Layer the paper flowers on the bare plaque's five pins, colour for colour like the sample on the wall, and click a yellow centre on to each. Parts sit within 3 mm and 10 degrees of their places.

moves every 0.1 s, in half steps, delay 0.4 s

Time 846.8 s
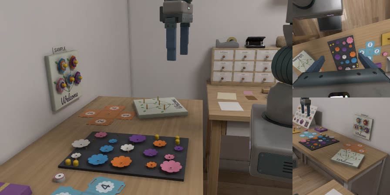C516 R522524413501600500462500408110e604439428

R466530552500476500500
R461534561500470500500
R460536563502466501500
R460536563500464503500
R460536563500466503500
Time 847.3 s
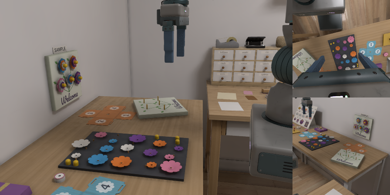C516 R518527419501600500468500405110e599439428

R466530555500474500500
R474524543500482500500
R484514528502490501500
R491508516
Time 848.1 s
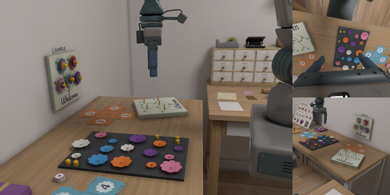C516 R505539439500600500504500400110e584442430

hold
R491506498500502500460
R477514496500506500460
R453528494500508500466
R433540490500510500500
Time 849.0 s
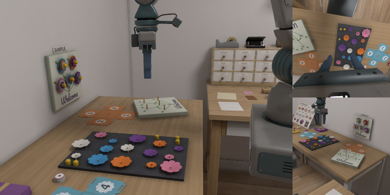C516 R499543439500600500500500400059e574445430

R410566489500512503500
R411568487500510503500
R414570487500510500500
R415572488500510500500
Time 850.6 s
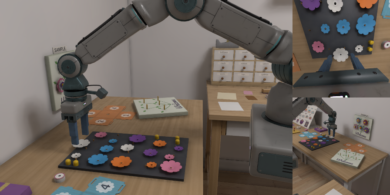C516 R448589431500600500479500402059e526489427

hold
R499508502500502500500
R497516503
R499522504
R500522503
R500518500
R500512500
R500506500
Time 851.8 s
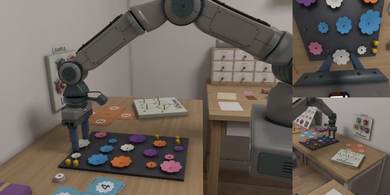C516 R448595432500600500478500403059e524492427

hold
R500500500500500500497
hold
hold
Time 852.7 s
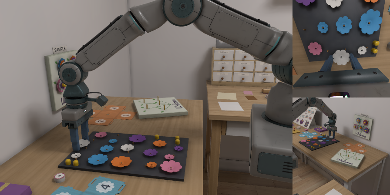C516 R448595432500600500478500403052e524492427

R500496500
R500492500
R500484500
R503478503
R509470511
R517466523
R535466548
R552470571
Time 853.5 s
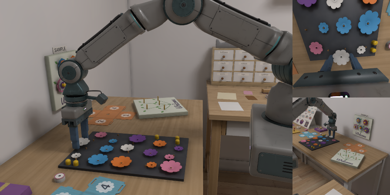C516 R448592432500600500478500403052e525490427

R564476586
R567482588
R568486590501502498500
R568488593e535462536
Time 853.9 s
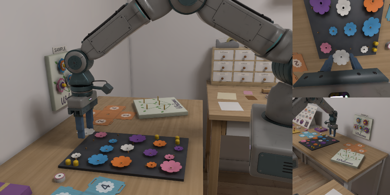C516 R455586440500600500478500403052e530482431

R568490593e534468537
R568494593e533472541
R568496590
R570496591
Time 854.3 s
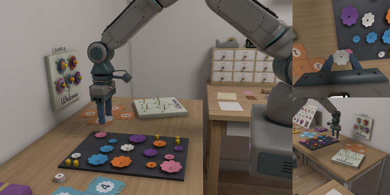C516 R468582459500600500477500403052e538472440

R567496591
R568498593
R570500591
R570502591
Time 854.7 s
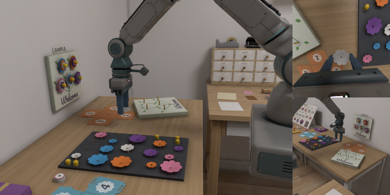C516 R482581477500600500477500403052e545467449

R568504590
R567504591
R568506590
R564508586
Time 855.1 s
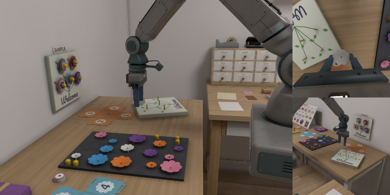C516 R496581496500600500477500403052e551465458

R554512570
R540514552
R524512531
R511508515
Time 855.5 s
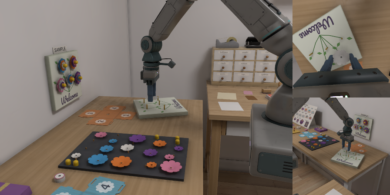C516 R510582514500600500477500403052e557465468

R502504504
hold
hold
hold
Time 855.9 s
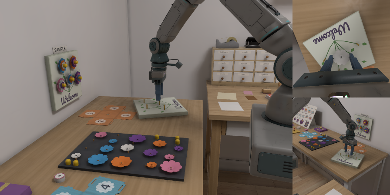C516 R515585522500600500477500403052e559467473

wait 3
R498500499
R498502496500502500500
hold
R498504499
R500504500
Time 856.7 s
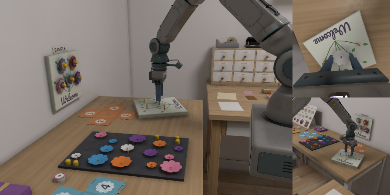C516 R515585522500600500477500403052e559467473

R500506500
hold
R500504500
R500504500
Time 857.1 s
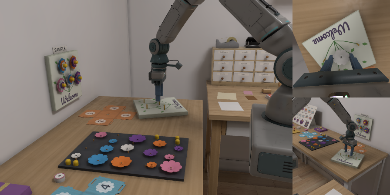C516 R515586521500600500476500403052e558467473

R500506500
hold
hold
hold
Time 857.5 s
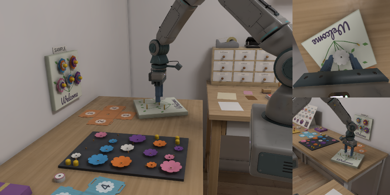C516 R515586521500600500476500403052e558467474

R500504500
R500510500
R500516500
R500518500
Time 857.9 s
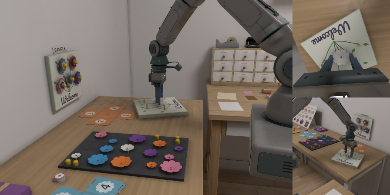C516 R515587521500600500476500403052e558468474

R500516500
R500512500500500500506
hold
hold
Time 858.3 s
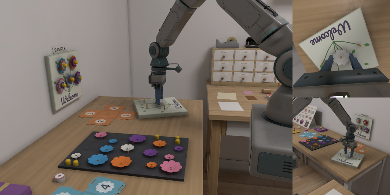C516 R515590521500600500476500403052e557469475

hold
hold
hold
R500488500
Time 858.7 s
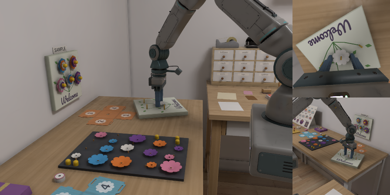C516 R515591521500600500476500403058e556470475

R500474494
R494464474
R486466449500502500500
R477472420500504500500
R471478399500506500500
R468484386
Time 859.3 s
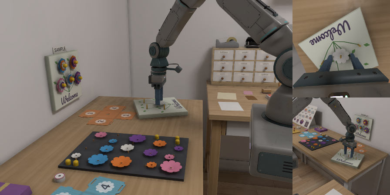C516 R515587520500600500476500403058e558467473

R468488383500504500500
R468490383
R467492385498504499500
R468496386497504500500
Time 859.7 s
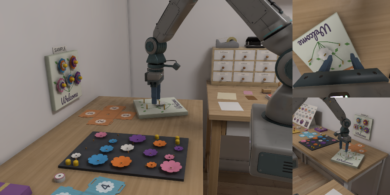C516 R509582501500600500473500404058e557461461

R468498386499504502500
R470498385
R468498383500502500500
R467500385498504499500e486502436
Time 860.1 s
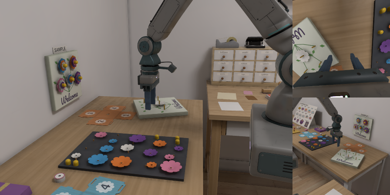C516 R503581477500600500471500404058e556458448

R467502385
R467504385500504500500
R470504385
R470508385499504502500
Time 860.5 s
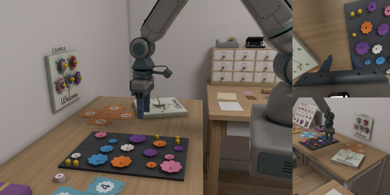C516 R497581454500600500468500405058e554457436

R467510385
R468514386500504500500
R470516390
R476520408499502502500
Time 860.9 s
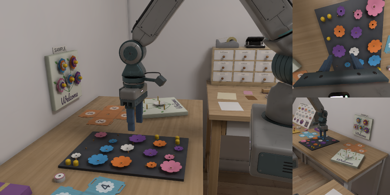C516 R490582430500600500466500406058e551459424

R482522432
R488520461
R494514482
R498508496
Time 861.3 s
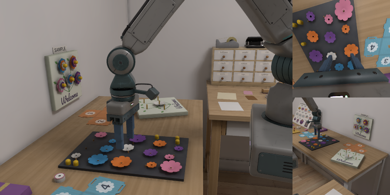C516 R484585408500600501464501407058e547464413

hold
hold
hold
hold
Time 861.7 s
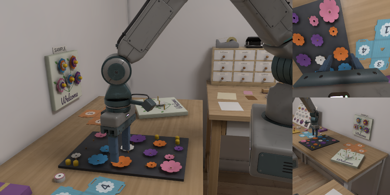C516 R483588403500600500464500407058e545467410

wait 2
R502510501
R502520501
R502526501
R502524501
R502518501
R499512502
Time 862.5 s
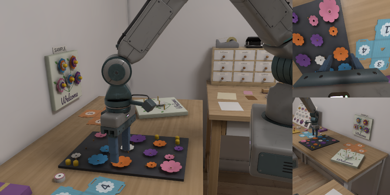C516 R483590403499600500464500407058e544468410

R500506500
hold
hold
R500500500500500500497
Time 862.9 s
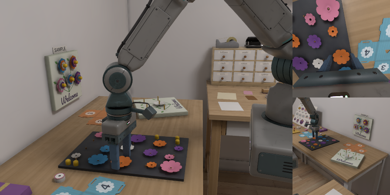C516 R483594403500600500464500407058e542470410

R500500500500500500496
hold
R500500500500500500497
hold
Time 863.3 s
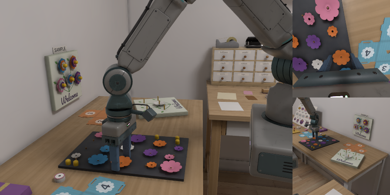C516 R483594403500600500464500407058e542470409

hold
hold
hold
hold
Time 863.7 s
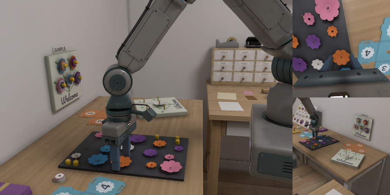C516 R483594403500600500464500407052e542470409

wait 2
R500496500
R500492500
R502484501
R502478504
R503470515
R503464534500498500500
R506464563
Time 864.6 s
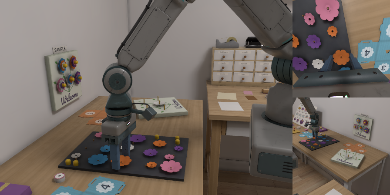C516 R483593403500600500464500407052e543469410

R511468591501496498500
R513476608
R513482614500496500500
R513488617500496500500
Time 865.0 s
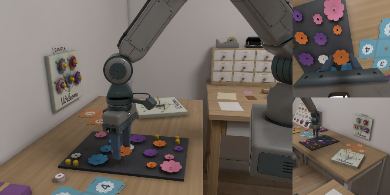C516 R484586410499600500465500406052e546465414

R515490615500496500500
R515492615
R513492614500496500500
R513494617501496498500
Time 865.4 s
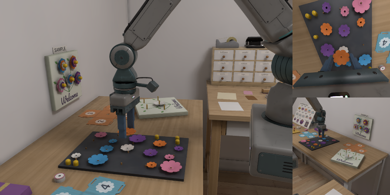C516 R486582432500600500468500405052e548461426

R515496615501496498500
R515498615
R513498614500498500500
R515498615500496500500
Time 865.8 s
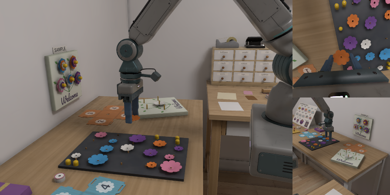C516 R489581456500600500470500405052e550460438

R515500615
R513502617502498501500
R513504614502498501500
R513504614501496498500
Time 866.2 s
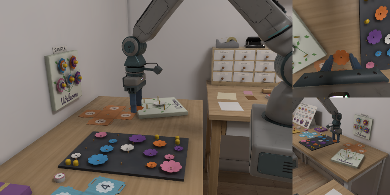C516 R492580479500600500472500404052e550463450

R515504615e494532556
R513508614500496500500e496536557
R514510607
R513514590502498501500
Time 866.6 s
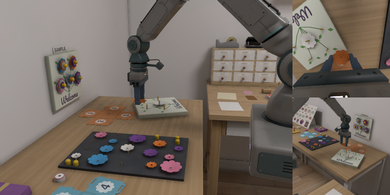C516 R494581503500600500474500403052e550467462

R510514569
R503514539
R502510520
hold
